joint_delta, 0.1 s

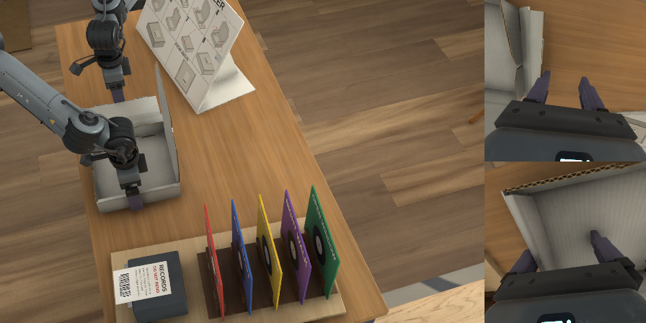R joints 2 18 -28 75 -38 -62 -1, 346 -188 15, 0 0 -100, -90 43 0, 94. L joints -9 8 -77 89 32 -77 110, 100 -60 70, 0 0 -100, -90 43 0, 56. Torso joints 713. Base. Camera 1112 -497 1181, -45 39 -80, 65 76 1

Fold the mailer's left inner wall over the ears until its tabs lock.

R501514461501550518493500 L520492498518507464492501 T499
